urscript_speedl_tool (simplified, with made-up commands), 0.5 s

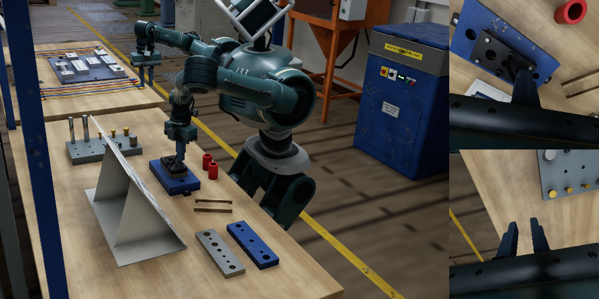R -283 567 1753, 0 100 0, -90 0 -44, 22. L -121 708 1402, 0 100 1, 75 0 -66, 0. Base. Camera 809, 2 43 90, 100 -4 0

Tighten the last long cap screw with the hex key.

right: speedl(in_tool([0.000, 0.000, 0.000, 0.00, 0.00, 0.00]), a=5)
right: rq_move(204)
left: speedl(in_tool([0.083, -0.115, 0.001, 0.00, 0.00, 0.00]), a=5)
left: rq_move(254)
set_base([0.000, 0.000, 0.000])
